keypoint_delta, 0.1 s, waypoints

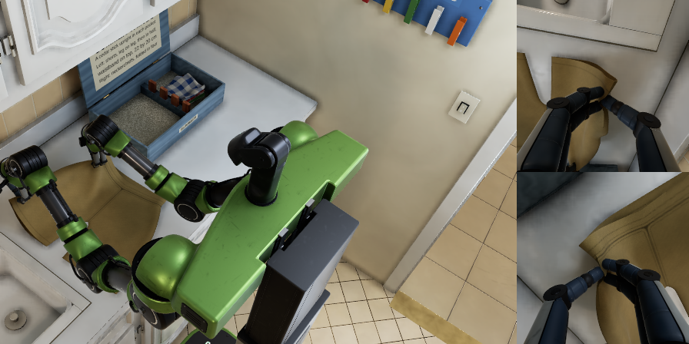R -322 1448 1178, -3 100 3, 57 4 -82, 0, tips 0 -7 143, 12 7 145, -12 7 145. L -504 1410 983, -4 100 3, -86 -5 51, 0, tips 0 6 143, 12 -7 145, -12 -7 145. Base. Camera 1539, 12 77 63, 99 -15 0

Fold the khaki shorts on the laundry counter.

R513486495503500498508499491t500504498i500498499m500497499 L519478487504500498511499493t500495498i500505498m500505498 B500499500
